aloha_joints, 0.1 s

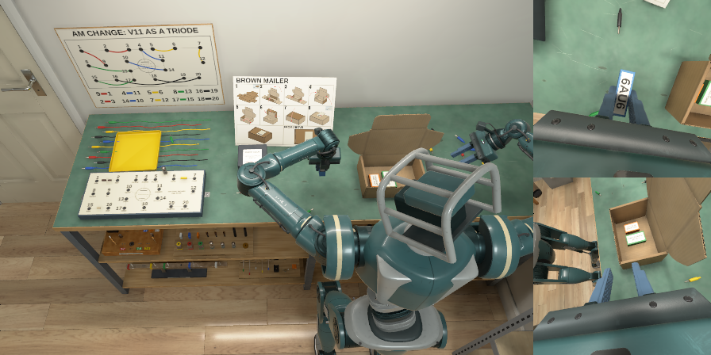R joints 106 73 -103 99 -46 76 -69, 434 -268 219, -1 67 -74, 100 1 -1, 35. L joints 97 49 -97 110 -96 81 61, 469 199 133, 18 -1 -98, 0 -100 1, 22. Torso joints 378. Base. Camera -418 380 1360, 57 2 -82, 0 -100 -2
[1.685, 0.863, -1.696, 1.923, -1.671, 1.412, 1.073, 0.20, 1.858, 1.269, -1.790, 1.726, -0.802, 1.318, -1.200, 0.32, 0.378, 0.000, 0.000, 0.000]

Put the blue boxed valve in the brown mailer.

[1.684, 0.864, -1.696, 1.923, -1.671, 1.412, 1.071, 0.15, 1.858, 1.269, -1.790, 1.727, -0.802, 1.317, -1.199, 0.32, 0.378, 0.003, -0.008, 0.009]
